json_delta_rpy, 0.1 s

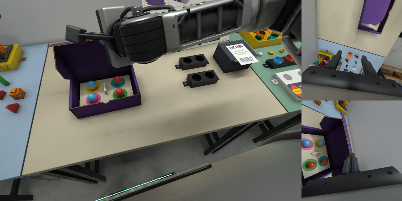R 476 -3 238, 83 32 -47, 50 -2 87, 2. L 533 233 287, 15 -1 -99, -99 5 -15, 60. Base. Head -17 57. Camera 107 -20 477, 52 -16 -84, -30 -96 0

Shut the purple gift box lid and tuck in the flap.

{"right": {"grip": 0.00}}
